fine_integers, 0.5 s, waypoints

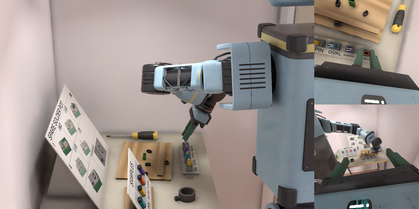R 278 -126 351, 20 97 -10, 98 -19 7, 110. L 438 290 65, 7 47 -88, 99 -13 1, 19. Base. Camera -1276 701 955, 90 -16 -40, -17 -99 1
27782,-12576,35109,-14110,-12326,-13419,11000,43799,28963,6521,-20855,-18283,-5285,1884,0,0,0

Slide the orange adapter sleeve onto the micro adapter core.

27782,-12577,35107,-14110,-12326,-13419,11000,43807,28943,4813,-20867,-18288,-5294,1027,-1,-8,2
